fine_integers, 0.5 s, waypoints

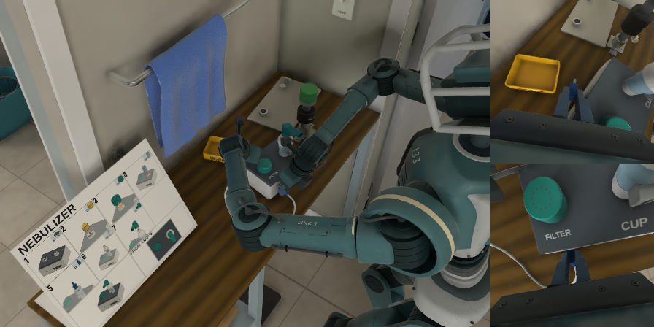R 448 43 40, 31 8 -95, -8 -99 -10, 12. L 605 27 73, 26 -60 -76, -93 -37 -3, 12. Base. Camera -75 859 1196, 43 -52 -74, -77 -64 1
44847,4312,3976,-30098,1383,-4767,1219,60468,2746,7326,21810,-14908,8316,1232,0,0,0

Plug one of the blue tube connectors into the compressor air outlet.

46561,4028,4185,-30034,1510,-5351,652,59188,2719,6526,21738,-14995,7846,800,18,-34,-3
